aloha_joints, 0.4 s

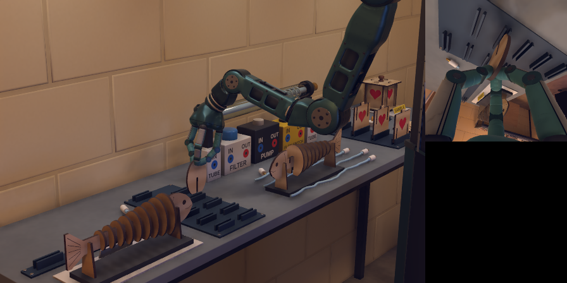R joints 44 14 96 9 -66 -163, 457 -269 121, 28 20 -94, -59 81 0, 1, tips 0 -13 152, 6 3 149, -5 3 150. Torso joints 833. Base. Camera 781 1484 711, -20 -94 -29, -98 20 0
[0.760, 0.240, 1.670, 0.155, -1.155, -2.841, 0.00, 0.000, -0.013, 0.152, 0.006, 0.003, 0.149, -0.005, 0.003, 0.150, 0.833, 0.000, 0.000, 0.000]

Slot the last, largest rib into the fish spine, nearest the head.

[0.811, 0.164, 1.928, 0.018, -1.323, -2.642, 0.25, 0.000, 0.021, 0.128, -0.025, -0.015, 0.118, 0.025, -0.017, 0.120, 0.833, 0.000, 0.000, 0.000]
